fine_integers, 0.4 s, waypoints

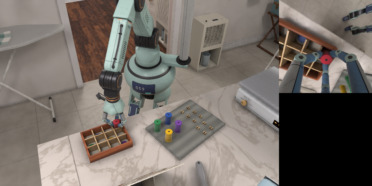R 470 -17 58, -1 -1 -100, -63 77 0, 25, tips 0 -18 146, 18 11 146, -19 11 146. Base. Camera 1156 312 882, -72 -22 -65, -28 96 -2
47049,-1728,5764,10528,-29451,103,2492,0,-1786,14592,1819,1095,14594,-1925,1122,14562,0,0,0

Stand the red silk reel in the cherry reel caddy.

47061,-1718,5699,10553,-29523,-47,3567,0,-2640,14620,2432,1445,14627,-2522,1475,14590,-56,-9,2
